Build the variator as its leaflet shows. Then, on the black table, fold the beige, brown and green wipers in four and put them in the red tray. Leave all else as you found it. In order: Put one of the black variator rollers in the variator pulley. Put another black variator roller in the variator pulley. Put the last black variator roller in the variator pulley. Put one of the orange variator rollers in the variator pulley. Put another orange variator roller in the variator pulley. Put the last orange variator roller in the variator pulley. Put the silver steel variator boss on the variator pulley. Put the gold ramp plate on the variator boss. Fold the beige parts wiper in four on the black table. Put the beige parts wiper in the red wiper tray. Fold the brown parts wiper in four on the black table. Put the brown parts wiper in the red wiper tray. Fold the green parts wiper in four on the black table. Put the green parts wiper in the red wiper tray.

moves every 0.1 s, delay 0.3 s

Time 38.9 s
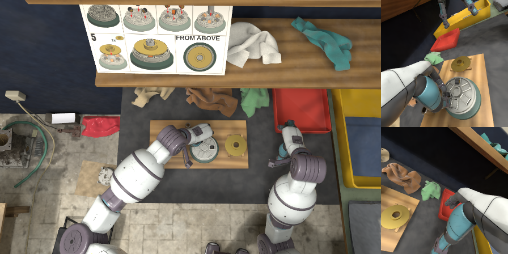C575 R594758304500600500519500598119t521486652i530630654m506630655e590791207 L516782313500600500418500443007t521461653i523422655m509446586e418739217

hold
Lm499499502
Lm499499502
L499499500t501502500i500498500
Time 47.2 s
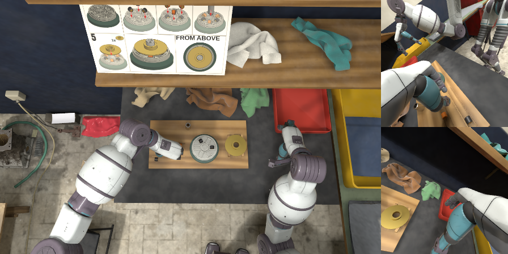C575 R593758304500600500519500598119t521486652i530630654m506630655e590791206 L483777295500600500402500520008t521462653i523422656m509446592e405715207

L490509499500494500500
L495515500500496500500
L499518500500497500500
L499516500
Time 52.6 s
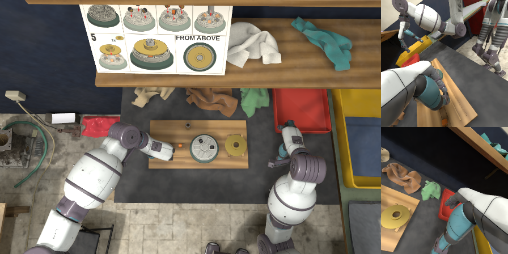C575 R593758304500600500519500598119t521486652i530630654m506630655e590791206 L479777294500600500402500517000t521456653i524427655m509444579e404711205

L550500505500511500500
L540500504500510500500
L530500503500508500500
L520503502500506500500
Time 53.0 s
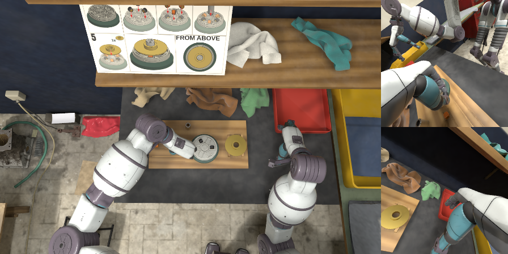C575 R594758304500600500519500598119t521486652i530630654m506630655e590791206 L501776297500600500405500531000t521456653i524427655m509444579e415732218

L514507501500504500500
L509509500500503500500
L505508500
L502506500
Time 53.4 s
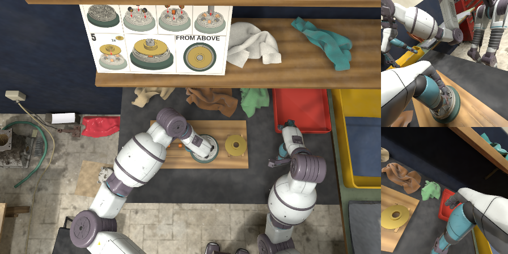C575 R594758304500600500519500598119t521486652i530630654m506630655e590791206 L514777299500600500410500543000t521456653i524427655m509444579e426742229

hold
L500501500
Lt502491497
hold
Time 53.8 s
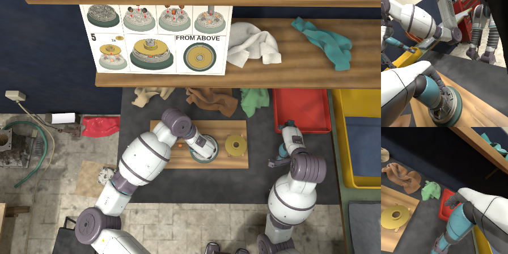C575 R594758304500600500519500598119t521486652i530630654m506630655e590791206 L516780299500600500411500545000t521456653i524427655m509444579e427744229

hold
L500501500500501500500
L501501500
L501502500
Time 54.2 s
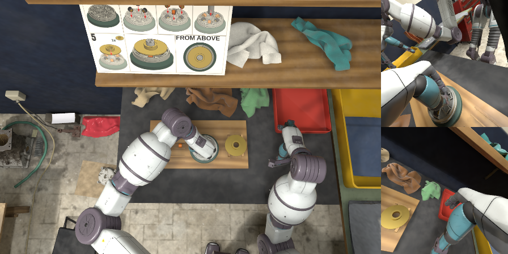C575 R594758304500600500519500598119t521486652i530630654m506630655e590791206 L516780299500600500410500545000t521456653i524427655m509444579e427744229

L501502500
L500503499
L500504500
hold
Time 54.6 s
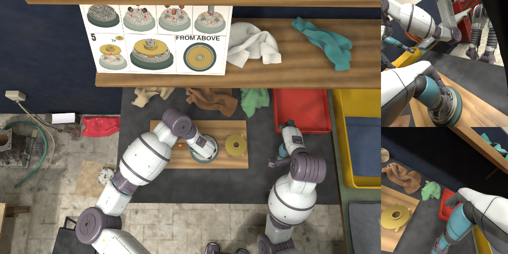C575 R594758304500600500519500598119t521486652i530630654m506630655e590791206 L517781299500600500411500545000t522457653i524427655m509444579e428744229

L500503500
hold
hold
L500500500
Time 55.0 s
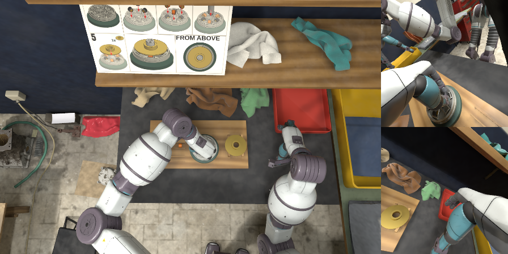C575 R594758304500600500519500598119t521486652i530630654m506630655e590791206 L517782299500600500411500545000t522457653i524427655m509444579e428745229

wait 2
Lt501495499i501505499
Lt500501500i500501500
Li500499500
hold
Lt500500499i500499500
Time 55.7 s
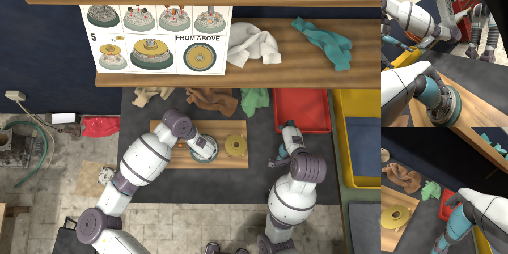C575 R594758304500600500519500598119t521486652i530630654m506630655e590791206 L517782299500600500411500545001t522457653i524427655m509444579e428745229

Lt500501500i500499500
Lt500503500i499497500
hold
Lm500500502
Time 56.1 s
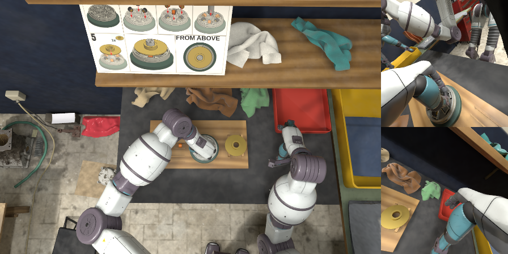C575 R594758304500600500519500598119t521486652i530630654m506630655e590791206 L517782299500600500411500545003t521458653i524426655m509444579e428745229

Lm500499505
L500499500t500501500i500499500m500502507
L500496500m500501509
L500492500m500501507
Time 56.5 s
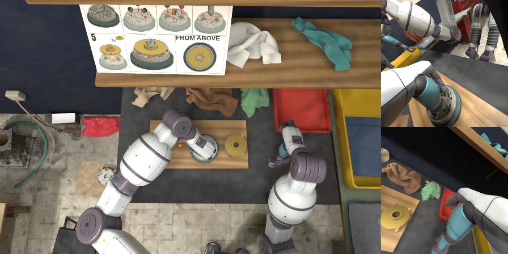C575 R594758304500600500519500598119t521486652i530630654m506630655e590791206 L517782299500600500411500545007t521461653i523423655m509444579e428745229

L500488500m500498504
L500488500m500500503
hold
hold
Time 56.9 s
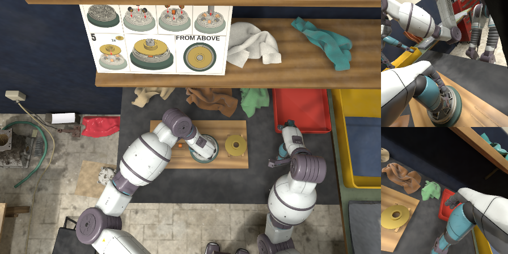C575 R594758304500600500519500598119t521486652i530630654m506630655e590791206 L517781299500600500411500545007t521462653i523422655m509446589e428744229

Lm500500502
hold
L499499501t500502501i500498500
L492496503500498500500t500503501i499497500
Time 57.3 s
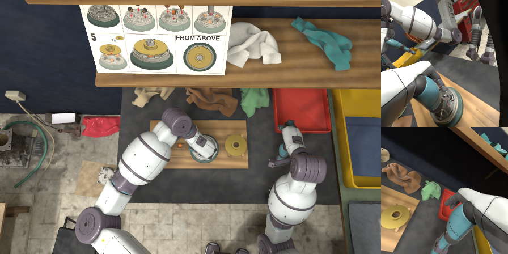C575 R594758304500600500519500598119t521486652i530630654m506630655e590791206 L517778299500600500411500545007t521462653i523422655m509446592e427743230

L484493507500496500500t500503500
L474493511500492500500
L469496514500488500500i500499500
L467499515500485500500
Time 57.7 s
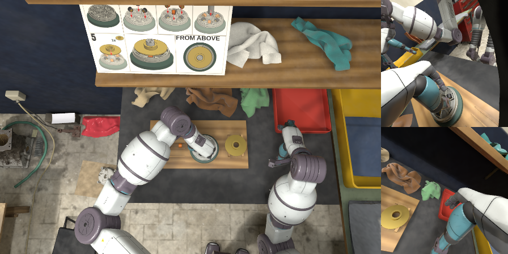C575 R594758304500600500519500598119t521486652i530630654m506630655e590791206 L515777299500600500410500544011t521464654i523420655m509445593e427743230

L468502514500484500500
L471503513500483500500
L476505511501484500500
L484507507501486500500e487487485
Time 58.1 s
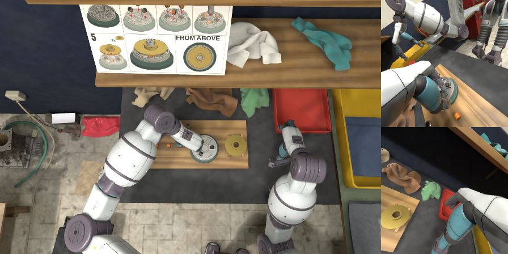C575 R593758304500600500519500598119t521486652i530630654m506630655e590791206 L503776305500600500404500528012t521465653i523419655m509445593e421738225

L491509504501488500500
L497514501500492500500
L499519500500495500500
L500519500
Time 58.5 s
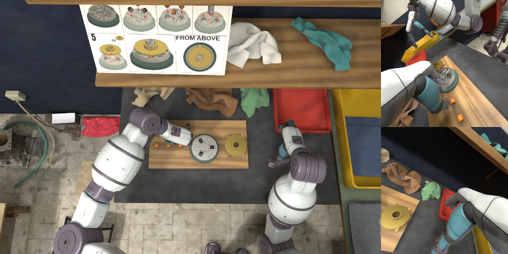C575 R593758304500600500519500598119t521486652i530630654m506630655e590791206 L494778309500600500400500507012t521465653i523419655m509445593e416733219

L500516500501498500500
L501510500
L500505499
L500502499500500500500
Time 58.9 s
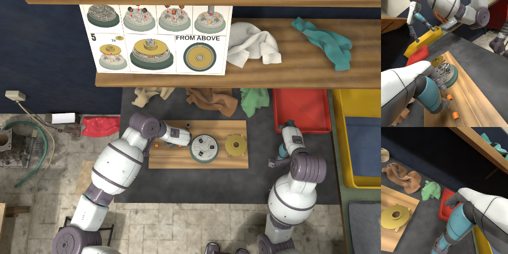C575 R594758304500600500519500598119t521486652i530630654m506630655e590791206 L494785309500600500400500501012t521465653i523419655m509445593e415733216

hold
hold
hold
L500502500
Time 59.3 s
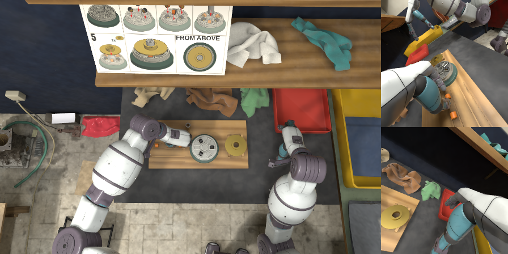C575 R594758304500600500519500598119t521486652i530630654m506630655e590791206 L494787309500600500400500500012t521465653i523419655m509445593e415734215

L500504500
L500507500
L500508500
L501508500
L501506500
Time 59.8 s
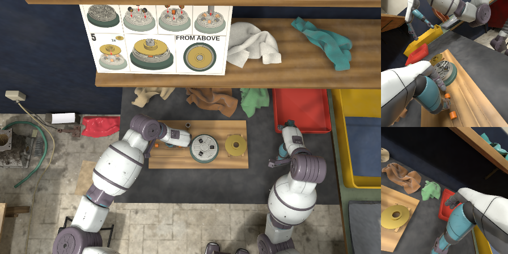C575 R594758304500600500519500598119t521486652i530630654m506630655e590791206 L494788309500600500400500500012t521465653i523419655m509445593e415734215

L500504500
hold
hold
Lt500499500i500503500
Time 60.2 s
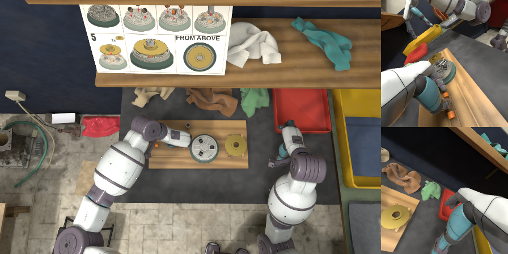C575 R594758304500600500519500598119t521486652i530630654m506630655e590791206 L494791309500600500400500500012t521465653i523419655m509445593e415736215

Lt500496500i500506500
Li501506500
Lt500496500i501506500
Lt500497500i501506500
Lt500497500i500506500
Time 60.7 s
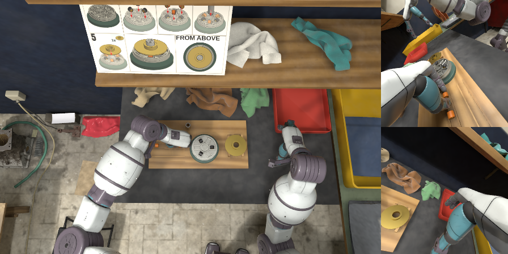C575 R594758304500600500519500598119t521486652i530630654m506630655e590791206 L494791309500600500400500500008t521463653i523422655m509445593e415736215

Lt500497500i500506500
Lt500499500i500503499
Lt501496499i501506498m500500498
Lt501492497i501508496m500501496
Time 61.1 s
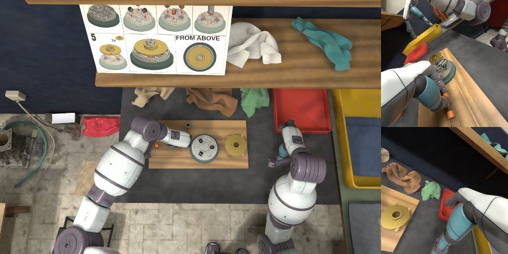C575 R594758304500600500519500598119t521486652i530630654m506630655e590791206 L494791309500600500400500500003t521460653i524428656m509445593e415736215

Lt501490497i501509497
Lt501489497i501509497m500500496
Lt501490498m500500496
Lm500500496
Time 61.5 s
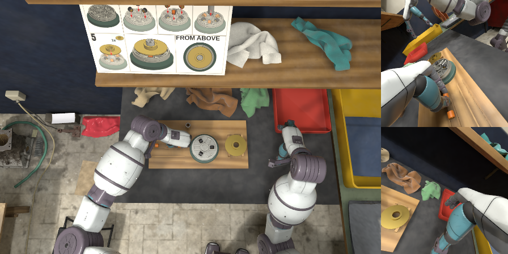C575 R594758304500600500519500598119t521486652i530630654m506630655e590791206 L494791309500600500400500500001t521460653i524430655m509446590e415736215

Lm500500496
hold
Lm500500496
hold
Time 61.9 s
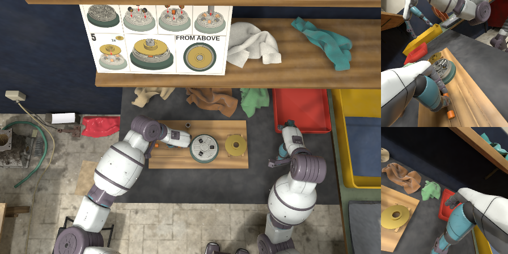C575 R594758304500600500519500598119t521486652i530630654m506630655e590791206 L494791309500600500400500500001t521459653i524430655m509446586e415736215

Lm500500496
L500498500
L500493500
L501485500500501500500m500498499
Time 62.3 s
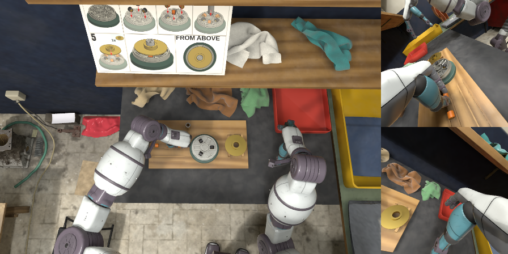C575 R594758304500600500519500598119t521486652i530630654m506630655e590791206 L494791309500600500400500500001t521459653i524430655m509446582e415736215

L505475501500504500500
L513466502500507500500
L524468503500511500500
L534481504499515500500
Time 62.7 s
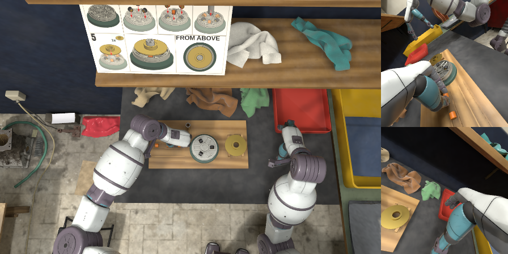C575 R593758304500600500519500598119t521486652i530630654m506630655e590791206 L494787309500600500400500500001t521459653i524430655m509445579e415735215

L543493506499518500500
L547498507499518500500
L545499506500517500500
L536499504500516501500
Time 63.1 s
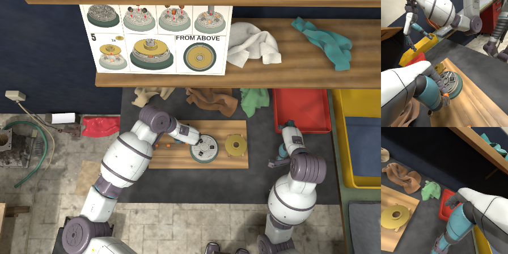C575 R594758304500600500519500598119t521486652i530630654m506630655e590791206 L504777310500600500402500517002t521459653i524430655m509444579e420737223

L526502502500512501500
L518505501500507500500
L511509501500503499500
L505509501500502500500
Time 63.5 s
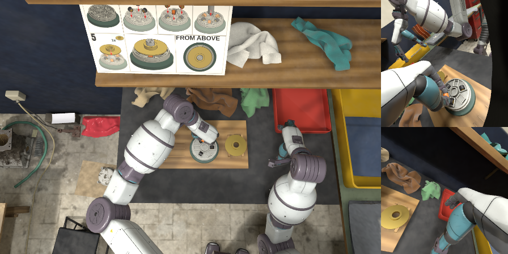C575 R594758304500600500519500598119t521486652i530630654m506630655e590791206 L521776312500600500408500540002t521459653i524430655m509444579e434745238

L502507500
L501504500500501500500
L501502500
hold
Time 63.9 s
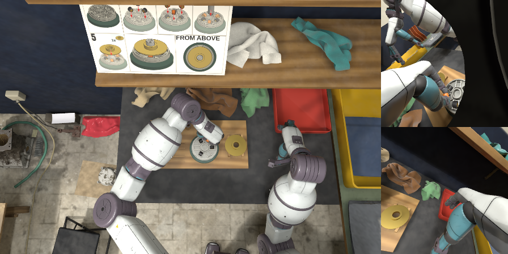C575 R593758304500600500519500598119t521486652i530630654m506630655e590791206 L525780312500600500410500545002t521459653i524430655m509444579e439748241

hold
hold
Le494492501
Le488481503
Le485473505
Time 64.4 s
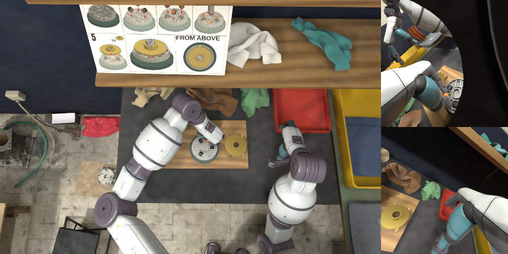C575 R594758304500600500519500598119t521486652i530630654m506630655e590791206 L525780313500600500411500545002t521459653i524430655m509444579e440749242

Lt502490497e485471505
Le487472505
Le488473504
Le490473505
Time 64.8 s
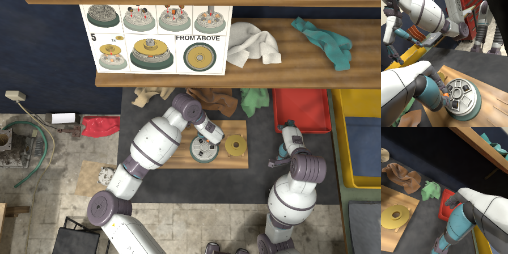C575 R593758304500600500519500598119t521486652i530630654m506630655e590791207 L525780313500600500411500545002t521459653i524430655m509444579e436742243

Le491474505
Le492475505
Le493476504
Le494476504
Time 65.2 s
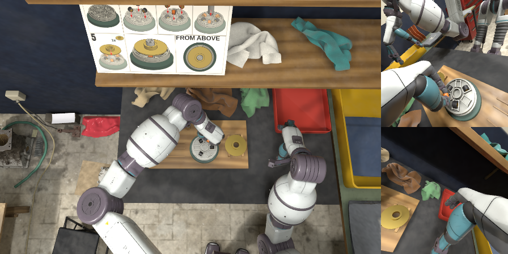C575 R594758304500600500519500598119t521486652i530630654m506630655e590791206 L525780312499600500411500545001t521459653i524430655m509444579e432731245

Le495476505
hold
hold
hold
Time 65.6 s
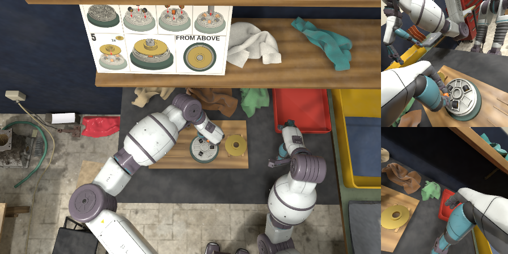C575 R594758304500600500519500598119t521486652i530630654m506630655e590791207 L525780312500600500411500545001t521459653i524430655m509444579e429721247

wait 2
L500501500
L500502500e500496501
L501503500e500496501
L501502500e500499500
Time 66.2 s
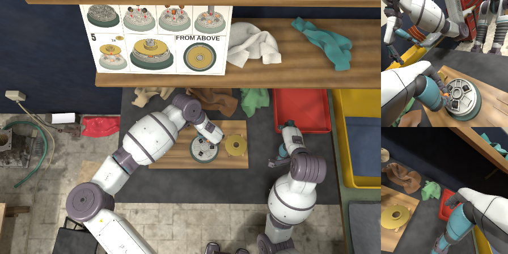C575 R594758304500600500519500598119t521486652i530630654m506630655e590791207 L525780312500600500411500545001t521459653i524430655m509444579e428718248

L500504499
L500503500
L500503500
L500503500
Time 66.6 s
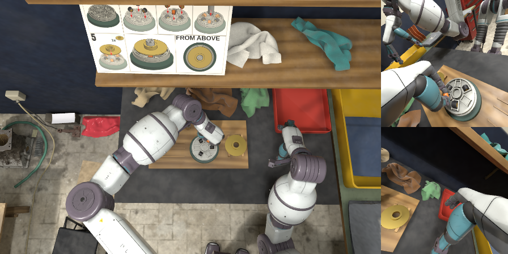C575 R594758304500600500519500598119t521486652i530630654m506630655e590791206 L525781312500600500411500545001t521459653i524430655m509444579e428717248

hold
hold
L500501500
L500498500
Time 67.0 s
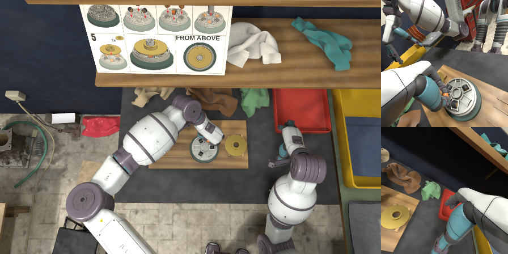C575 R594758304500600500519500598119t521486652i530630654m506630655e590791206 L525782312500600500411500545001t521459653i524430655m509444579e428717248

L499498500
L498499499
L498500499
hold
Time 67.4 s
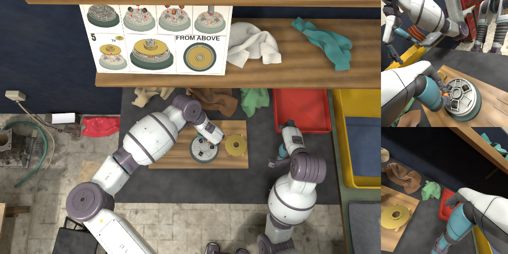C575 R594758304500600500519500598119t521486652i530630654m506630655e590791206 L525781312500600500411500545001t521459653i524430655m509444579e428717248

L500501500
L500503500
L500504500
L500503500
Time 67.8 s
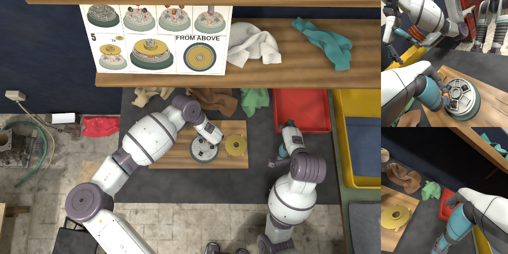C575 R594758304500600500519500598119t521486652i530630654m506630655e590791206 L525781312500600500411500545001t521459653i524430655m509444579e428717248

hold
hold
hold
Lt502495499i501504499
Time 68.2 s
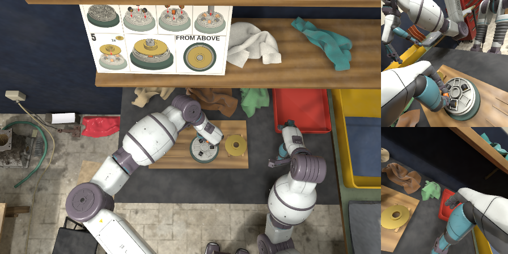C575 R594758304500600500519500598119t521486652i530630654m506630655e590791206 L525782312500600500411500545001t521459653i524430655m509444579e428718248

Lt500501500i500501500
Li500499500
hold
Lt500501500i500499500
Li500499500
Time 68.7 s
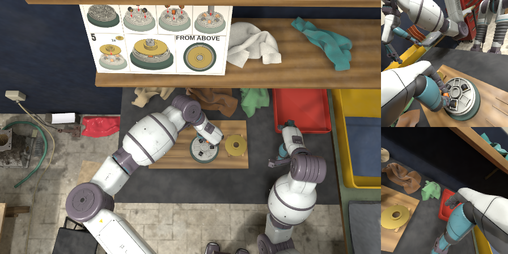C575 R594758304500600500519500598119t521486652i530630654m506630655e590791206 L525782312500600500411500545003t521460653i524429655m509444579e428718248

Lt500503500i500497500
hold
Lt500501500m500500501
Li499498500m500500502
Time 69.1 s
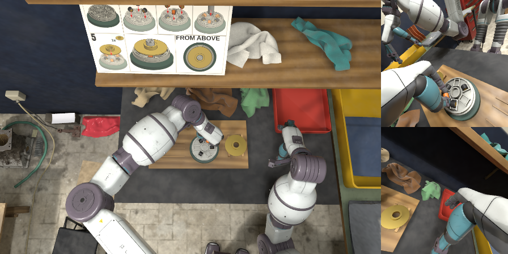C575 R594758304500600500519500598119t521486652i530630654m506630655e590791206 L525782312500600500411500545005t521462653i524427655m509444579e428718248

L500499500
L500497500t500499500i499498500m500500502
L500492500m500503506
L500488500t500498500m500501505
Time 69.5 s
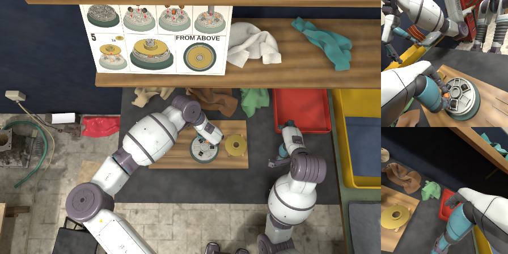C575 R594758304500600500519500598119t521486652i530630654m506630655e590791206 L525782312500600500411500545008t521463653i524425655m509444580e428718248

L500488500m500501509
L500493500
Lm500500506
hold
